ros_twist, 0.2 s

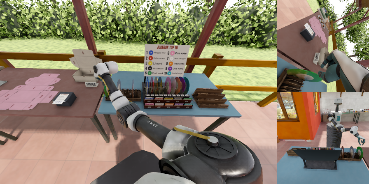R 737 -104 219, 41 -17 -89, 63 76 15, 3, tips 15 34 124, 16 60 125, 7 44 74, -10 40 66, -21 39 60. Base. Head -31 43. Camera 84 -30 680, 60 -39 -70, -52 -85 3

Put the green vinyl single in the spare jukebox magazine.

twist: {linear: {x: -0.010, y: -0.031, z: 0.004}, angular: {x: 0.03, y: -0.01, z: 0.00}}
gripper: {position: 0.003}
thumb: {thumb_x: 0.000, thumb_y: 0.000, thumb_z: 0.000}
index: {index_x: 0.000, index_y: 0.000, index_z: 0.000}
middle: {middle_x: 0.000, middle_y: 0.000, middle_z: 0.000}
ring: {ring_x: 0.000, ring_y: 0.000, ring_z: 0.000}
little: {little_x: 0.000, little_y: 0.000, little_z: 0.000}
cmd_vel: {linear: {x: 0.000, y: 0.006}, angular: {z: 0.01}}
head: {pan: 0.00, tilt: 0.00}
